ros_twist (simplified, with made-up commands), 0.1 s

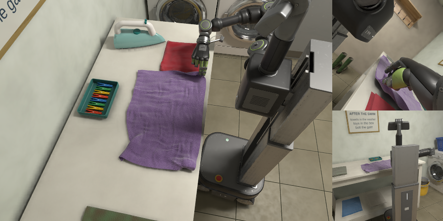R 302 -117 673, -6 49 -87, -12 86 49, 8, tips 16 43 112, 25 75 114, 8 60 116, -12 48 55, -26 46 51. Camera 191 685 1560, 20 -51 -84, -95 -32 -3

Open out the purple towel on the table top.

twist: {linear: {x: -0.007, y: -0.003, z: -0.003}, angular: {x: 0.00, y: 0.00, z: 0.00}}
gripper: {position: 0.000}
thumb: {thumb_x: 0.000, thumb_y: 0.000, thumb_z: 0.000}
index: {index_x: 0.000, index_y: 0.000, index_z: 0.000}
middle: {middle_x: 0.000, middle_y: 0.000, middle_z: 0.000}
ring: {ring_x: 0.000, ring_y: 0.000, ring_z: 0.000}
little: {little_x: 0.000, little_y: 0.000, little_z: 0.000}
